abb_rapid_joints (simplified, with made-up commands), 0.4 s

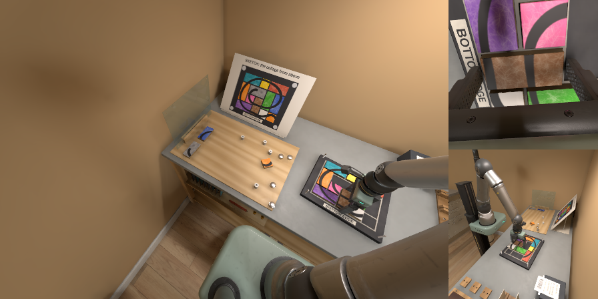R joints 32 28 19 126 -19 29 -83, 429 -111 35, 0 0 -100, 100 -9 0, 99. Torso joints 510. Base. Camera -6 188 690, 49 30 -82, 53 -85 0
MoveAbsJ [32.4,28.4,19.1,125.6,-19.1,28.8,-83.2], v10, fine, tool0;
g_MoveTo 99.4;
Set_torso [509.8];
Set_base [0.0,0.0,0.0];

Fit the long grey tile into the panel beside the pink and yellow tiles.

MoveAbsJ [33.4,26.7,20.3,125.5,-18.0,30.6,-84.2], v30, fine, tool0;
Set_base [0.0,0.1,0.0];
